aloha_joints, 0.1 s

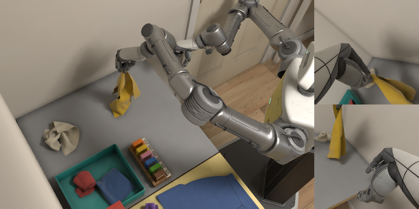R joints 53 67 -53 141 35 -71 94, 578 -144 143, 19 36 -92, 98 0 20, 34, tips 13 16 134, 16 85 136, 7 47 81, -11 43 71. L joints 118 37 -99 70 -105 75 -108, 762 59 281, 19 20 -96, -94 -24 -23, 0, tips 17 -43 134, 18 -59 135, 7 -49 68, -11 -47 60. Torso joints 577. Base. Camera 452 919 1504, 9 -52 -85, -96 -26 6
[2.061, 0.644, -1.720, 1.222, -1.839, 1.314, -1.887, 0.00, 0.017, -0.043, 0.134, 0.018, -0.059, 0.135, 0.007, -0.049, 0.068, -0.011, -0.047, 0.060, 0.919, 1.164, -0.932, 2.458, 0.603, -1.236, 1.637, 0.33, 0.013, 0.016, 0.134, 0.016, 0.085, 0.136, 0.007, 0.047, 0.081, -0.011, 0.043, 0.071, 0.577, 0.000, 0.000, 0.000]

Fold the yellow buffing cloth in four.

[2.097, 0.660, -1.716, 1.214, -1.794, 1.381, -1.939, 0.00, 0.019, -0.059, 0.128, 0.020, -0.046, 0.129, 0.007, -0.048, 0.068, -0.011, -0.047, 0.060, 0.909, 1.134, -0.907, 2.455, 0.612, -1.256, 1.721, 0.33, 0.013, 0.016, 0.134, 0.016, 0.085, 0.136, 0.007, 0.047, 0.081, -0.011, 0.043, 0.071, 0.578, 0.000, 0.000, 0.000]
